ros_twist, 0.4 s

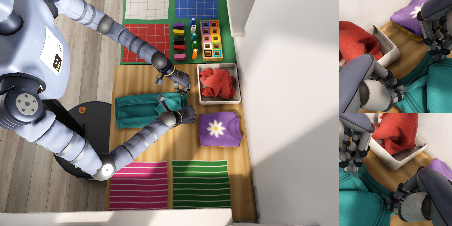R 584 -60 783, -1 23 -97, 92 38 8, 0, tips 15 43 124, 22 51 126, 4 50 126, -12 47 122, -28 49 109. L 575 50 784, 3 -21 -98, -98 21 -7, 0, tips 14 -39 125, 20 -50 126, 4 -51 125, -12 -47 122, -28 -49 109. Base. Camera 488 -535 1985, 2 37 -93, 100 -3 1

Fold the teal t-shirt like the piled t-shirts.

right_twist: {linear: {x: -0.008, y: -0.001, z: 0.052}, angular: {x: 0.00, y: 0.02, z: 0.00}}
right_gripper: {position: 0.000}
right_thumb: {thumb_x: 0.000, thumb_y: 0.000, thumb_z: 0.000}
right_index: {index_x: 0.000, index_y: 0.000, index_z: 0.000}
right_middle: {middle_x: 0.000, middle_y: 0.000, middle_z: 0.000}
right_ring: {ring_x: 0.000, ring_y: 0.000, ring_z: 0.000}
right_little: {little_x: 0.000, little_y: 0.000, little_z: 0.000}
left_twist: {linear: {x: -0.007, y: 0.000, z: 0.051}, angular: {x: 0.00, y: 0.00, z: 0.00}}
left_gripper: {position: 0.000}
left_thumb: {thumb_x: 0.000, thumb_y: 0.000, thumb_z: 0.000}
left_index: {index_x: 0.000, index_y: 0.000, index_z: 0.000}
left_middle: {middle_x: 0.000, middle_y: 0.000, middle_z: 0.000}
left_ring: {ring_x: 0.000, ring_y: 0.000, ring_z: 0.000}
left_little: {little_x: 0.000, little_y: 0.000, little_z: 0.000}
cmd_vel: {linear: {x: 0.000, y: 0.000}, angular: {z: 0.000}}
